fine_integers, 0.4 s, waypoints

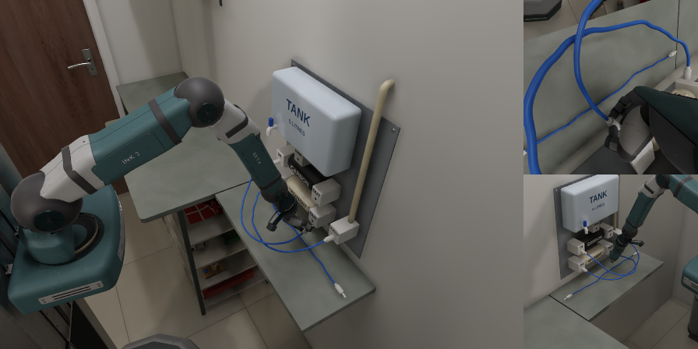R 661 42 932, 61 -50 -61, 1 78 -63, 0, tips 10 37 104, 19 57 109, 6 45 63. Camera 287 -561 1775, 26 71 -65, 94 -34 0
66111,4216,93248,-2777,23640,-8432,0,1040,3682,10426,1931,5670,10887,648,4525,6305

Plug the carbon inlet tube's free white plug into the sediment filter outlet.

65921,4410,94025,-2757,23630,-8423,0,2341,5883,9026,2432,3163,8765,650,4529,6298
